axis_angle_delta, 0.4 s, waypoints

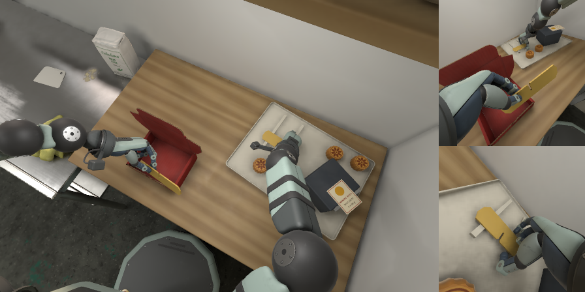R 630 -360 789, 3 0 -100, 92 -40 2, 31, tips 12 9 91, 13 69 92, 5 37 62, -9 34 56. L 431 2 950, -44 -40 -80, -85 48 23, 0, tips 14 -34 104, 20 -45 105, 7 -44 105, -8 -36 47. Base. Camera 327 -224 1522, 33 10 -94, 23 -97 -2

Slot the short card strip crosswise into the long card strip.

right position: 0.0 0.0 0.0; gripper: 2.2; thumb: 0.1 0.7 -0.1; index: 0.1 -0.7 0.0; middle: 0.0 0.0 -0.1; ring: 0.0 0.0 0.0
left position: 0.0 0.0 0.0; thumb: 0.1 -1.9 -0.8; index: -0.2 0.8 -0.3; middle: -0.3 1.0 -0.6; ring: 0.0 0.0 0.0
base: 0.0 0.0 0.0
